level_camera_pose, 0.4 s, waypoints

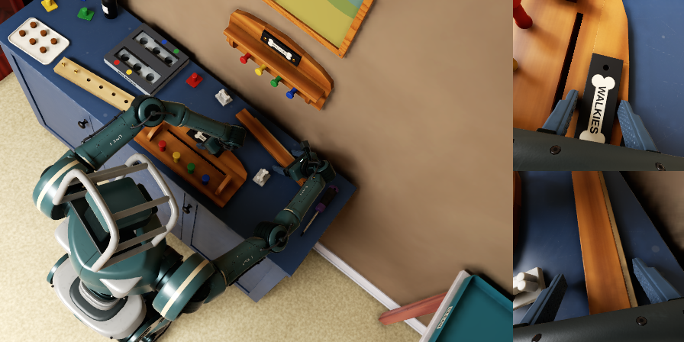R 366 1652 738, -46 74 49, 73 0 68, 87. L 76 1639 793, -41 85 32, 60 -1 80, 53. Base. Camera 1671, 14 91 38, 99 -16 0
R592913435454574549573500568087 L519910448459585532560499580053 B500500500

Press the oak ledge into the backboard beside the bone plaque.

R591915435455574549574500568087
